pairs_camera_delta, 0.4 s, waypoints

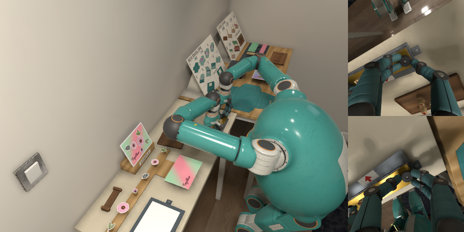R 275 -10 1491, 5 77 64, 82 -39 41, 19, tips 0 -18 146, 12 18 147, -12 18 147. L 190 102 1356, 6 76 64, -83 39 -39, 19, tips 0 18 146, 12 -18 147, -12 -18 147. Base. Camera 976, -3 -78 -62

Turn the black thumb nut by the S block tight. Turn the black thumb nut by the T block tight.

R: position x=-1 y=+0 z=+1 rotation rx=+0.8 ry=+25.2 rz=+20.6 grip=-18 thumb thumb_x=+0 thumb_y=+5 thumb_z=-2 index index_x=+0 index_y=-4 index_z=-2 middle middle_x=+0 middle_y=-3 middle_z=-1 | L: position x=-1 y=-1 z=+1 rotation rx=+1.0 ry=+25.9 rz=+20.7 grip=-17 thumb thumb_x=+0 thumb_y=-5 thumb_z=-2 index index_x=+0 index_y=+6 index_z=-2 middle middle_x=+0 middle_y=+4 middle_z=-2 | base forward=+0 left=+0 turn_left=+0.0
